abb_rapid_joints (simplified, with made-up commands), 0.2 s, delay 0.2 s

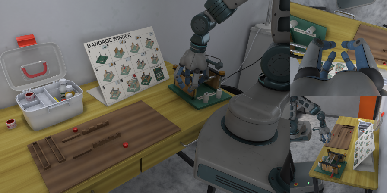R joints 102 -100 3 136 4 33 -40, 324 -195 153, 13 -6 -99, 81 58 7, 30, tips 0 -25 157, 25 0 157, 0 25 157, -25 0 157. Torso joints 581. Base. Camera 32 637 624, 44 -73 -52, -86 -52 0
MoveAbsJ [102.1,-99.6,2.8,135.9,4.0,33.5,-40.1], v10, fine, tool0;
g_MoveTo 30.2;
Set_thumb [0.0,-24.6,157.0];
Set_index [24.8,0.0,157.0];
Set_middle [0.0,24.6,157.0];
Set_ring [-24.5,0.0,157.0];
Set_torso [581.2];
Set_base [0.0,0.0,0.0];

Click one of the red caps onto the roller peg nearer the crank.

MoveAbsJ [95.1,-112.2,14.9,126.9,3.7,34.7,-11.9], v400, fine, tool0;
g_MoveTo 29.9;
Set_thumb [0.0,-24.0,157.0];
Set_index [24.5,0.0,157.0];
Set_middle [0.0,23.9,157.3];
Set_ring [-24.2,0.0,156.9];
Set_torso [582.7];
Set_base [0.1,0.0,0.0];
